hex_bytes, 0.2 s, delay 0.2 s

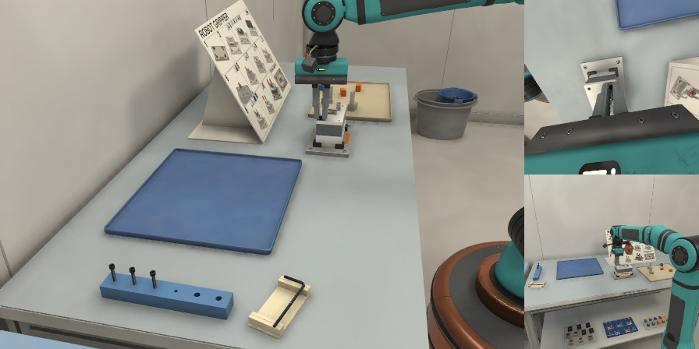R 125 406 1015, 2 100 -2, -98 3 17, 7. Camera 495, -1 48 87, 100 2 0

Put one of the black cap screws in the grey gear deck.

7FD7FB8017FD828CFAFF1
